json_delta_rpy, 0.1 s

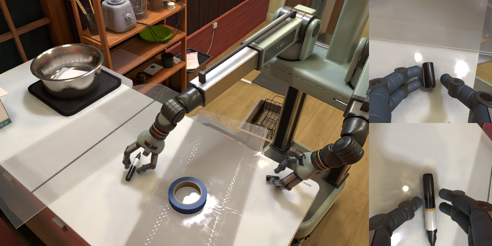R 853 -230 878, 54 -23 -81, 44 -74 51, 25, tips 0 -22 146, 12 20 147, -12 20 147. L 546 130 877, 24 -58 -78, -89 -44 6, 29, tips 0 23 145, 12 -22 146, -12 -22 146. Camera 1210 380 1706, -51 -53 -68, -71 70 0

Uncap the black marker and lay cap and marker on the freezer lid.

{"right": {"position": {"x": 1.0, "y": -1.1, "z": 0.0}}}
